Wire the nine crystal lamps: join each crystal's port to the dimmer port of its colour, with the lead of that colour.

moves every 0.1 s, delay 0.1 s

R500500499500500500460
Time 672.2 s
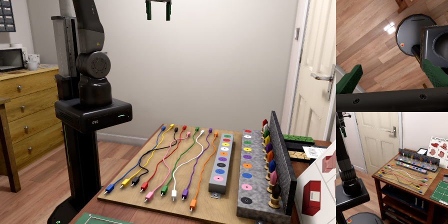C517 R489487578500600500428500431110e409427531

R501501496501501500460
R504504492501502500460
R508509483502504501500
R513514474504507501460
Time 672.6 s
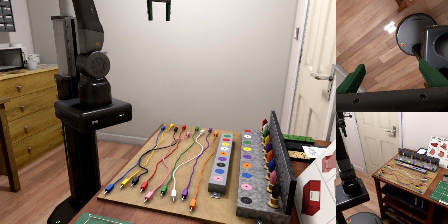C517 R490488576500600501426501432087e409427531

R518518466506509501460
R520521461506510501460
R521522459506511501480
R521522459506511501500
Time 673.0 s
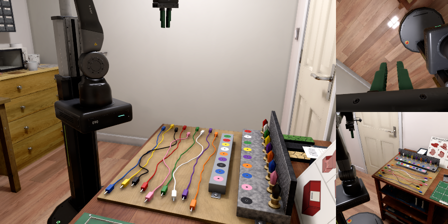C517 R498497561498599510417504444017e409426534

R521523459506511502500
R522523459506511502500
R522522459506511501500
R521522459506511501500
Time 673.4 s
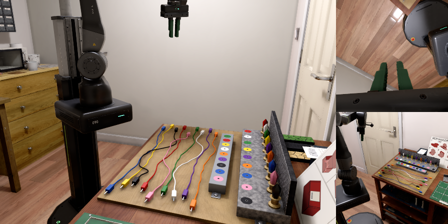C517 R507507543498598521409507459017e417426538

R521522459506512501500
R521523459506512501500
R521523459505511501500
R521522459505511502500
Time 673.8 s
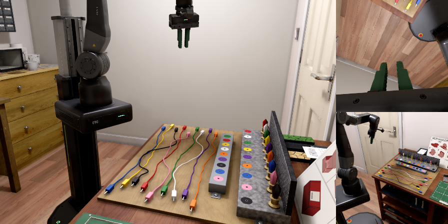C517 R517517525501595530403508476017e432427536

R521522459506511502500
R520522459506511501500
R520522460506511501500
R520522460506511501500
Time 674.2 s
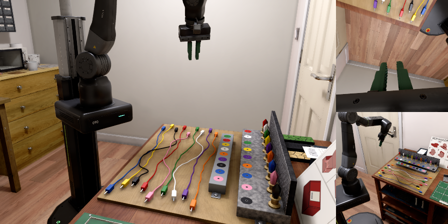C517 R526526507504592539400507493017e448431528

R521523460506511501500
R521523460506511501500
R520522460506511501500
R520522459506511501500
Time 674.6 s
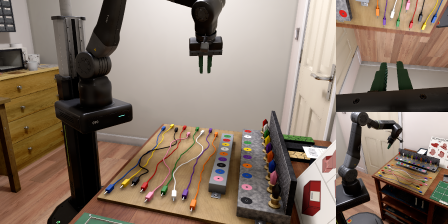C517 R536537490509588547401504511017e464439514

R519521462506511501500
R517519466506510501500
R513514473504508501500
R508509482502505500500
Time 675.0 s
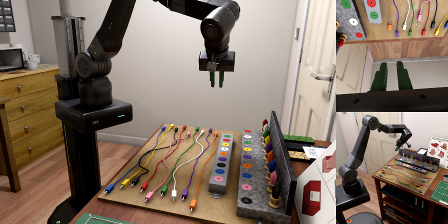C517 R544546473515584553403500526017e474450500

R504504492501503500500
R501501498
hold
hold
hold
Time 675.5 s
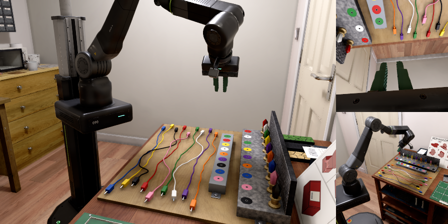C517 R546548470516583553404500530017e477454496

hold
hold
R498498501
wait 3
R499500500
R499504500e500505500
R499511501e500513500
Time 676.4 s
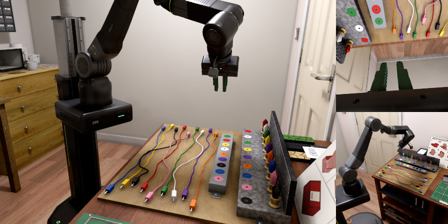C517 R546548470516583553404500530017e477454496

R499519501e501520500
R499524501e502523499
R499525500e502523498
R499521500e501521499
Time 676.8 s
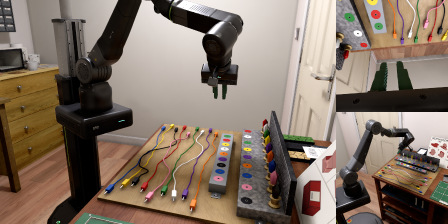C517 R546556470516583553404500530017e477461496

R499519500e500520500
R499519501e500521500
R499519501e500521500
R499519500e500521500
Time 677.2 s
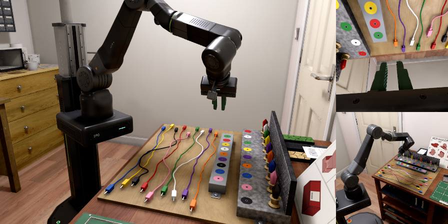C517 R546565470516583553404500530017e477471496

R499516500e499520500
R499509500e499514501
hold
hold
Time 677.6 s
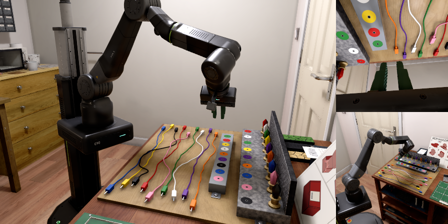C517 R546572470516583554404500530017e477479496

hold
hold
hold
R499504502501500499500
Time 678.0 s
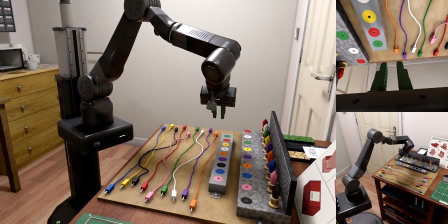C517 R546572470516583553404500530017e477478496

R498509505
R497517508503500499500
R497524511504500499500
R497529511505500498500
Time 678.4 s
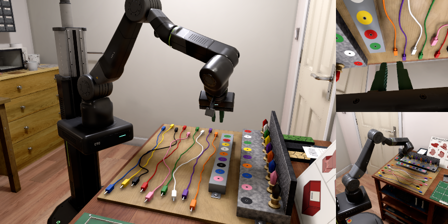C517 R545578472517581556404500530017e478479496

R496527512505500498500
R496520509503500499500
R498512505502500499500
R499505503
